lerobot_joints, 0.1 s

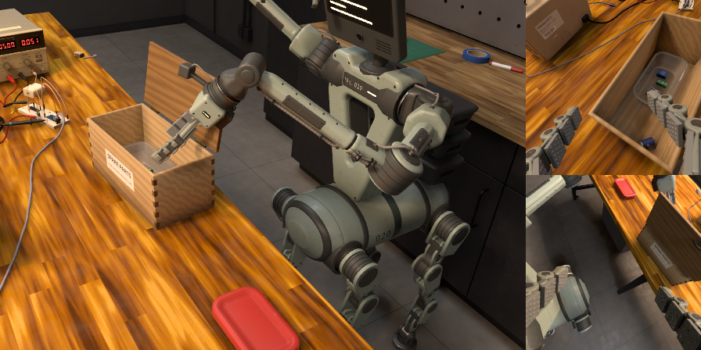R joints 138 52 -60 110 -48 97 29, 307 -103 371, 40 50 -77, 81 -58 4, 116. L joints 95 33 -61 76 -95 78 3, 731 99 187, 52 -45 -73, -64 -76 2, 93. Torso joints 295. Camera 1111 1020 752, -47 -70 -54, -85 53 5
{"right_j1.pos": 138.1, "right_j2.pos": 51.8, "right_j3.pos": -60.1, "right_j4.pos": 110.4, "right_j5.pos": -47.7, "right_j6.pos": 96.6, "right_j7.pos": 28.8, "right_grip.pos": 100, "left_j1.pos": 94.8, "left_j2.pos": 33.5, "left_j3.pos": -61.1, "left_j4.pos": 76.4, "left_j5.pos": -94.9, "left_j6.pos": 78.1, "left_j7.pos": 3.0, "left_grip.pos": 81, "t1.pos": 294.7}

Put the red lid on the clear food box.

{"right_j1.pos": 138.2, "right_j2.pos": 51.8, "right_j3.pos": -60.1, "right_j4.pos": 110.4, "right_j5.pos": -47.7, "right_j6.pos": 96.6, "right_j7.pos": 28.8, "right_grip.pos": 100, "left_j1.pos": 96.3, "left_j2.pos": 35.2, "left_j3.pos": -63.1, "left_j4.pos": 78.7, "left_j5.pos": -99.2, "left_j6.pos": 79.8, "left_j7.pos": 12.2, "left_grip.pos": 81, "t1.pos": 294.7}
